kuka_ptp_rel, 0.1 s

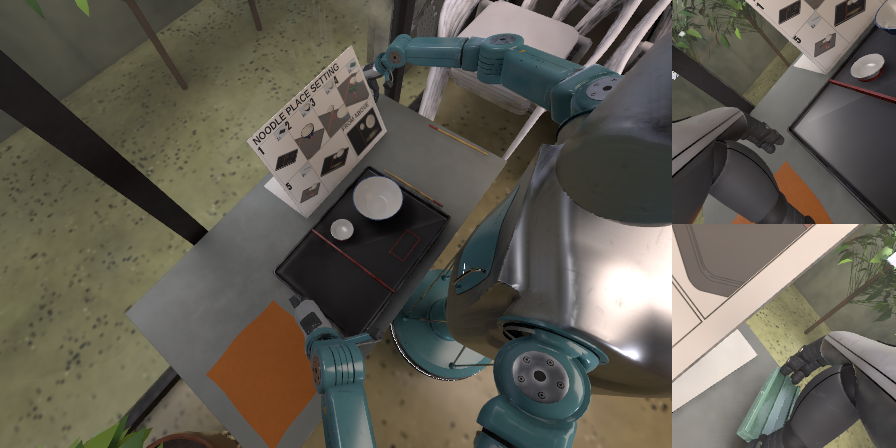R joints 66 47 -71 46 82 -36 -7, 627 -465 839, 0 0 -100, 100 4 0, 76, tips 15 3 125, 21 93 126, 4 94 125. L joints 72 87 -84 137 53 -48 40, 385 291 954, 0 0 -100, -92 38 0, 96, tips 15 12 123, 21 -106 124, 4 -106 125. Torso joints 326. Base. Camera 272 322 1681, 23 -33 -91, -89 -46 -6

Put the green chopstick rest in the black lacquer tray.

R: PTP_REL {A1 0.39, A2 0.53, A3 -0.07, A4 0.92, A5 -0.42, A6 -0.49, A7 0.72}
R: GRIP(61.0)
